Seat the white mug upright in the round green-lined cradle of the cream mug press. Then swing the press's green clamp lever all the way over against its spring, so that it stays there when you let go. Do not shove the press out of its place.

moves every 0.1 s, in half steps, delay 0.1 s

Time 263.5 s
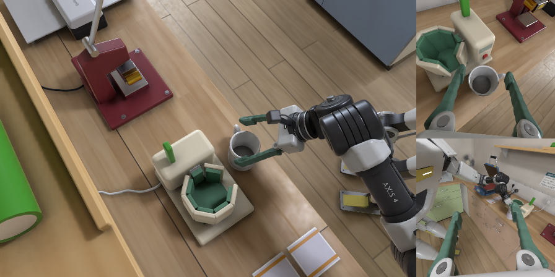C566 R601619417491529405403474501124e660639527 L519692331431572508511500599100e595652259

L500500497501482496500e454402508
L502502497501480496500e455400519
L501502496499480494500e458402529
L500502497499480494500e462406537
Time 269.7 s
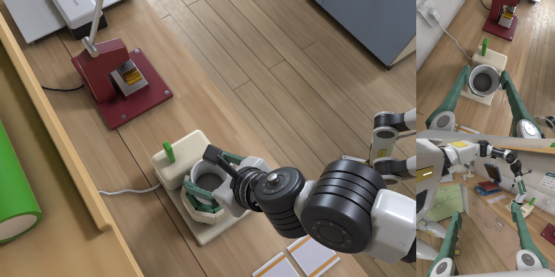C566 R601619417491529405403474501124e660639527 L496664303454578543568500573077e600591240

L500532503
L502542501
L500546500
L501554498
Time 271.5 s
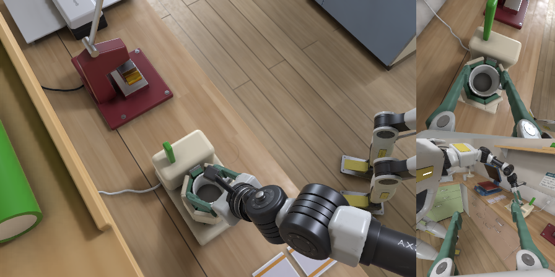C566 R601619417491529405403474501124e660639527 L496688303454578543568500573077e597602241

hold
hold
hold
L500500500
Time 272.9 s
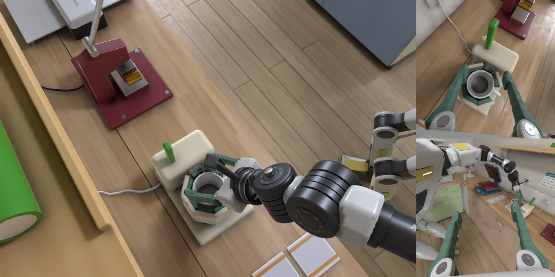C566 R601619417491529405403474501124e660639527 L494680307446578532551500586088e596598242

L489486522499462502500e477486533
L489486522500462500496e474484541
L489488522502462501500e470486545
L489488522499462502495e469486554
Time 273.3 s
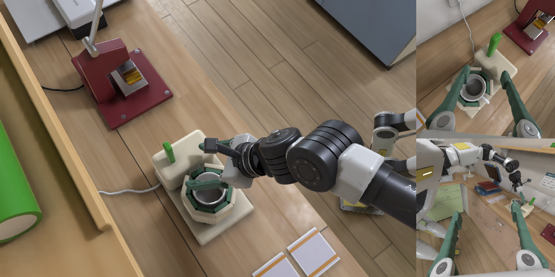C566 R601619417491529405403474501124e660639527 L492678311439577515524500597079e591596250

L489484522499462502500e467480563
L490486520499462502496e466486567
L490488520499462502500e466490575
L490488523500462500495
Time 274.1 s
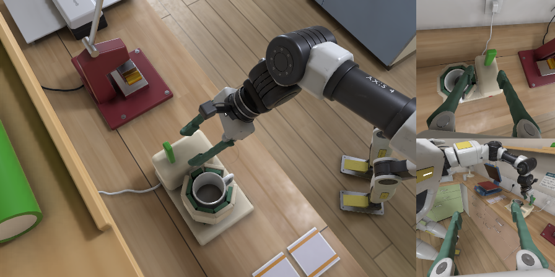C566 R601619417491529405403474501124e659639527 L487671321440576477463500593058e579592284

L486490515497466500500
L481490508497470500500
L474492495499478502500
L467496485499488502500
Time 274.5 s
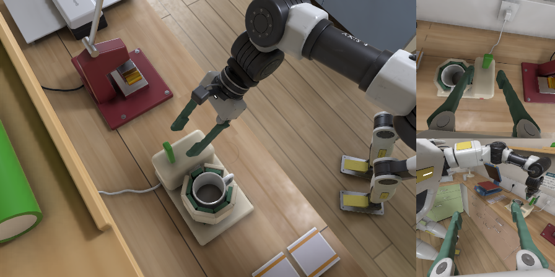C566 R601619417491529405403474501124e659639527 L483669322445576465447500585058e577594302

L461498475500494500500
L464500475
L472500481
L481500488
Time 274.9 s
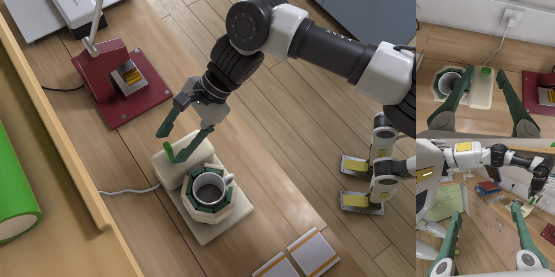C566 R601619417491529405403474501124e659639527 L475669318447576464444500583058e576597308

hold
hold
hold
L497498498499500502500
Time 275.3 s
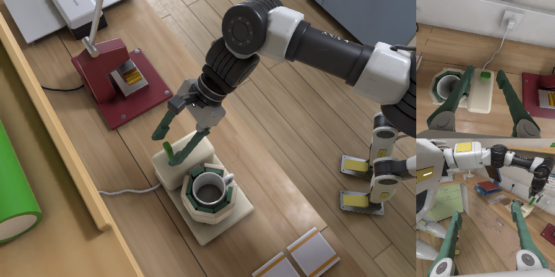C566 R601619417491529405403474501124e659639527 L474669317446576464445500583058e576597308

L495498496
L497498498499500502500
L496498499
hold
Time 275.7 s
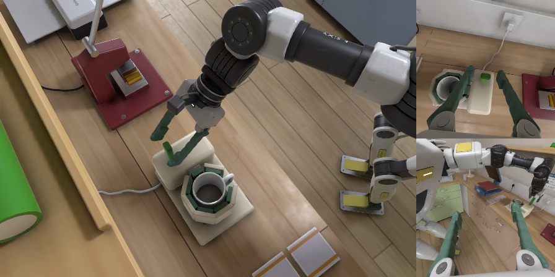C566 R601619417491529405403474501124e659639527 L473668316445575463444500583058e576597309

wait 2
L500500500500500500460
L500500500500500500460
L500500500500500500460
L500500500500500500460
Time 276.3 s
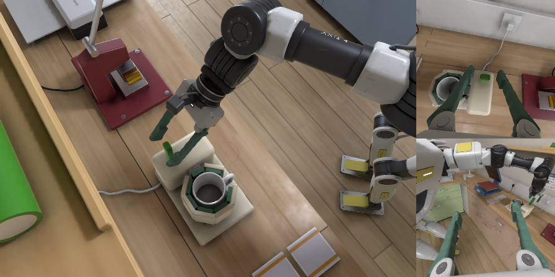C566 R601619417491529405403474501124e659639527 L473668316445575463444500583052e576597309

L500500500500500500460
L500500500500500500467
hold
hold
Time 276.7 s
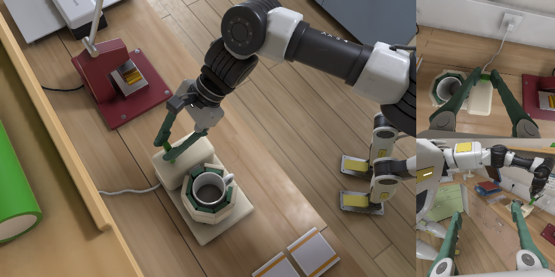C566 R601619417491529405403474501124e659639527 L473668316445575463444500583023e576597309

L502500501
L506500505
L513502510
L522506517
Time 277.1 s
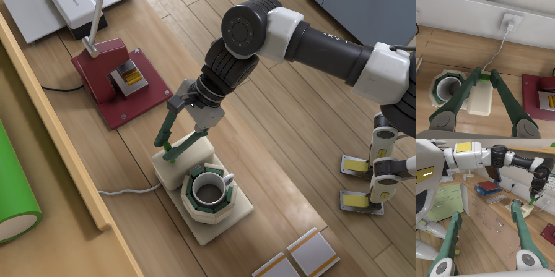C566 R601619417491529405403474501124e659639527 L474668316445575463444500583023e576597308

L531512521
L536520525
L536528525
L533534523
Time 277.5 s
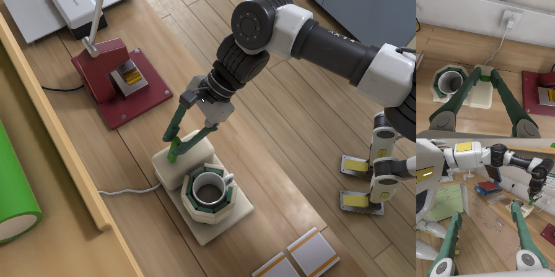C566 R602619417491529405403474501124e659639527 L480670321444574463444500583023e576596305

L525538519
L521542516
L516544512
L511544508
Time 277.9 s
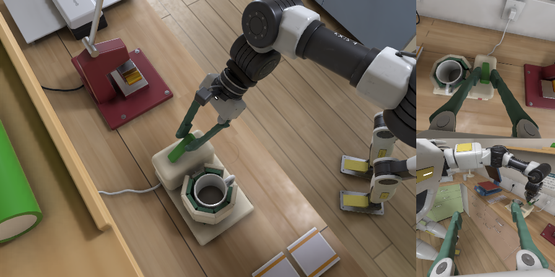C566 R602619417491529405403474501124e659639527 L486677325444574463444500583023e576599304

L506540505e499514502
L503534502e499512502
L499524502e500508500
L498520499
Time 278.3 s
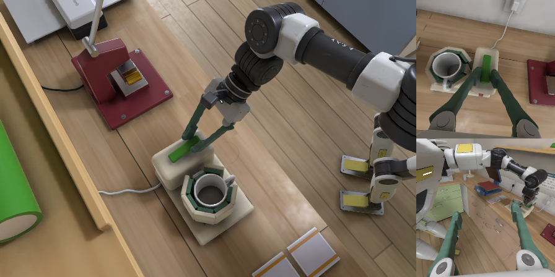C566 R602619417491529405403474501124e660639527 L488682326445575463444500583023e576601305

L497520500
hold
hold
L498514499501500498521
L497510500
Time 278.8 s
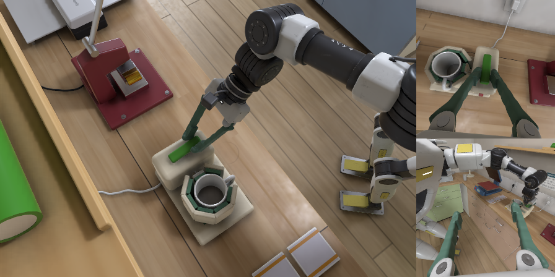C566 R602619417491529405403474501124e660639527 L488682326445575463444500583023e576601305

hold
L498506499
L504490501500500500500
L511474506
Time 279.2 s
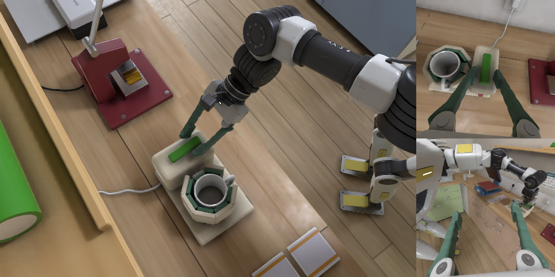C566 R601619417491529405403474501124e660639527 L487683326445575463444500583044e576601305

L522456514e506456502
Re498502499 L535442524e512434511
L551432536e519418522
L561430542e524412531
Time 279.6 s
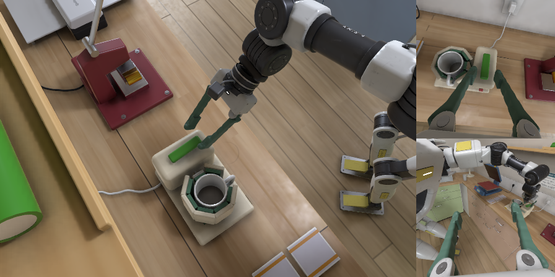C566 R601619417491529405403474501124e660639527 L493672330445575464445500583044e578588306

L561436542e530416530
L556448535e530428533
L539464525e527444531
L523478515e520462523
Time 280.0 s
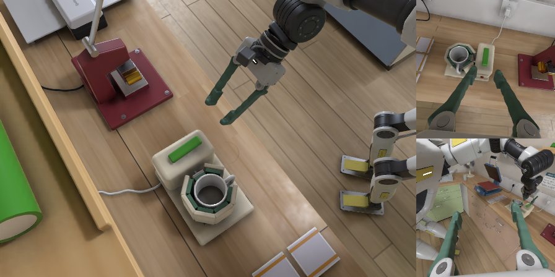C566 R601619417491529405403474501124e659639527 L506659338444575464445500583044e584572312

L510490507e512480511
L503498502
hold
hold
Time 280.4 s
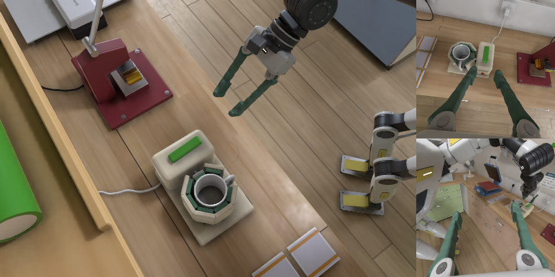C566 R601619417491529405403474501124e659639527 L508657339445575463445500583044e586569314

hold
hold
hold
hold
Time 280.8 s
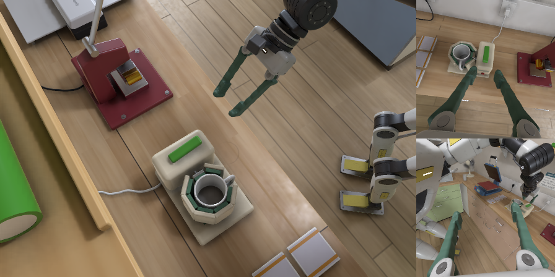C566 R601619417491529405403474501124e659639527 L508657339445575463445500583044e586569314

hold
hold
hold
hold
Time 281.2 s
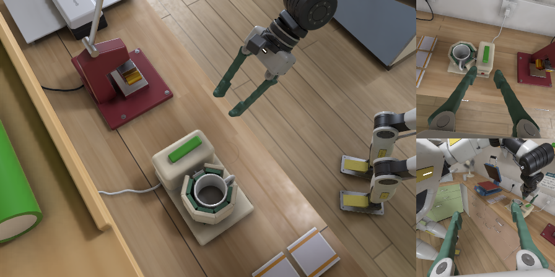C566 R601619417491529405403474501124e659639527 L508657339445575463445500583044e586569314

done
